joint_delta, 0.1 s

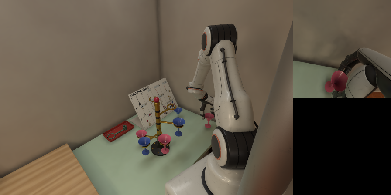R joints 33 37 108 -77 46 112, 478 -420 113, 0 -2 -100, -23 -97 2, 63, tips 21 22 177, 34 107 178, 9 107 178, -14 57 91, -30 56 82. Torso joints 576. Base. Camera -106 367 790, 78 -41 -48, -51 -86 -9

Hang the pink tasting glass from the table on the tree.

R489448522522505449497t500502500i500499500m500499500r500500499l500500500 B500500500
